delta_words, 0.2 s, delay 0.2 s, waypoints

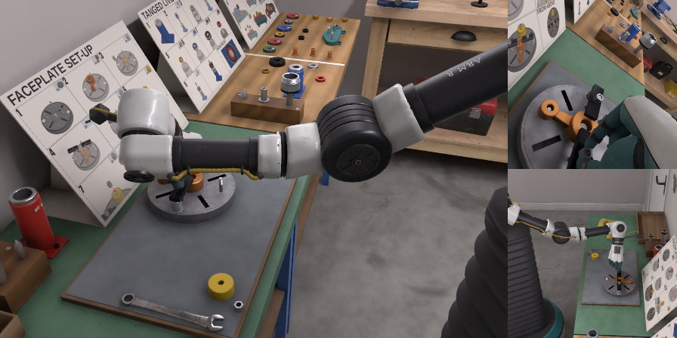R -140 542 718, 0 100 0, 37 0 93, 2, tips 17 35 124, 16 59 126, 7 45 63, -10 43 56, -22 42 51. Base. Camera 633, 0 58 81, 100 0 0

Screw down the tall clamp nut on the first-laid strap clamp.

R right 2 ccw 38 open 6t499496500i499504500m500500500r500499500l500500500 B499500500
